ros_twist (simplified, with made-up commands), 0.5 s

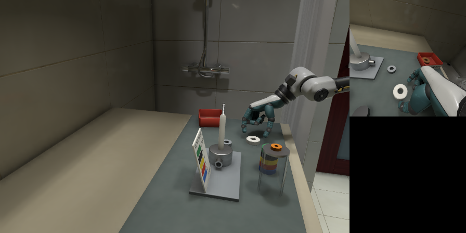R 431 -438 44, 24 36 -90, 83 -56 0, 37, tips 15 11 124, 15 83 125, 6 44 74, -10 40 66, -22 39 59. Base. Camera 718 346 410, -2 -93 -37, -100 2 -1

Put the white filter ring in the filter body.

twist: {linear: {x: 0.013, y: 0.019, z: -0.034}, angular: {x: 0.00, y: 0.00, z: 0.00}}
gripper: {position: 0.037}
thumb: {thumb_x: 0.000, thumb_y: 0.000, thumb_z: 0.000}
index: {index_x: 0.000, index_y: 0.000, index_z: 0.000}
middle: {middle_x: 0.000, middle_y: 0.000, middle_z: 0.000}
ring: {ring_x: 0.000, ring_y: 0.000, ring_z: 0.000}
little: {little_x: 0.000, little_y: 0.000, little_z: 0.000}
cmd_vel: {linear: {x: 0.000, y: 0.000}, angular: {z: 0.000}}
